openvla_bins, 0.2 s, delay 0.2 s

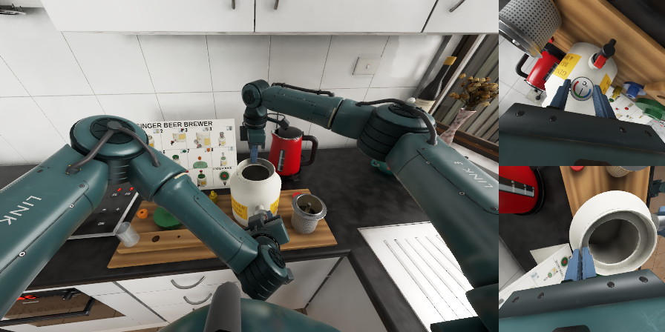R 14 -27 566, -2 77 64, 11 63 -77, 5. L 35 149 473, 7 -9 99, -92 38 10, 41. Base. Camera 535, 0 -80 -61

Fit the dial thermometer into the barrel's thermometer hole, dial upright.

128 128 128 128 128 128 0 127 124 134 128 128 128 66 128 128 128
